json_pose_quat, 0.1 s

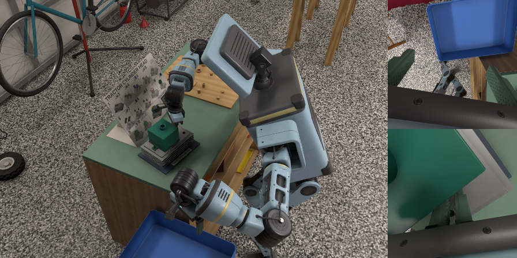R 481 -77 101, 8 9 -99, 39 -92 -6, 9. L 374 512 257, 0 0 -100, 70 -72 0, 110. Base. Camera 277 1221 1399, 6 -71 -70, -100 -5 -4
{"right": {"position": [0.481, -0.077, 0.101], "rotation": [0.039, -0.978, -0.199, -0.048], "gripper": 0.009}, "left": {"position": [0.374, 0.512, 0.257], "rotation": [0.000, -0.926, -0.377, 0.001], "gripper": 0.110}, "base": [0.000, 0.000, 0.000]}

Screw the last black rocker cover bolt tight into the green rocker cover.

{"right": {"position": [0.482, -0.078, 0.101], "rotation": [0.040, -0.985, -0.164, -0.044], "gripper": 0.019}}
